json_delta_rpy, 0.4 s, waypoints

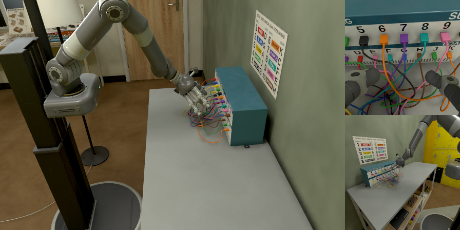R 688 66 183, 75 -3 -66, -10 -99 -7, 68, tips 0 -46 172, 30 122 159, 0 45 175, -30 124 157. Base. Camera 477 -1133 893, 3 83 -55, 100 -7 -5

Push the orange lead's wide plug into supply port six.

{"arm": {"position": {"x": 0.4, "y": 38.9, "z": -3.4}, "rotation": {"roll": 0.5, "pitch": 1.8, "yaw": 0.0}, "grip": 0.45, "thumb": {"thumb_x": 0.0, "thumb_y": -0.7, "thumb_z": 2.3}, "index": {"index_x": 0.0, "index_y": 2.4, "index_z": -2.2}, "middle": {"middle_x": 0.0, "middle_y": 0.7, "middle_z": 1.6}, "ring": {"ring_x": 0.0, "ring_y": -0.1, "ring_z": 0.1}}}
